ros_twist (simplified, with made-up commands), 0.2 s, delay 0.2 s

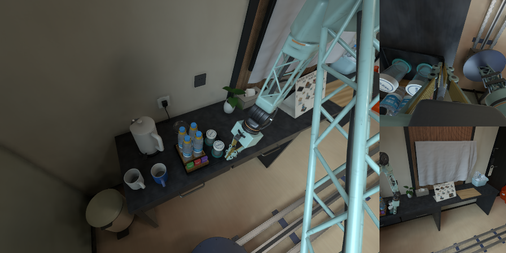R 548 238 36, -19 18 -96, -60 -80 -3, 5. Base. Camera 49 245 820, 58 30 -76, 46 -89 0

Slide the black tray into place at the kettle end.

twist: {linear: {x: 0.000, y: 0.000, z: 0.000}, angular: {x: 0.00, y: 0.00, z: 0.00}}
gripper: {position: 0.030}
cmd_vel: {linear: {x: 0.000, y: 0.000}, angular: {z: 0.00}}
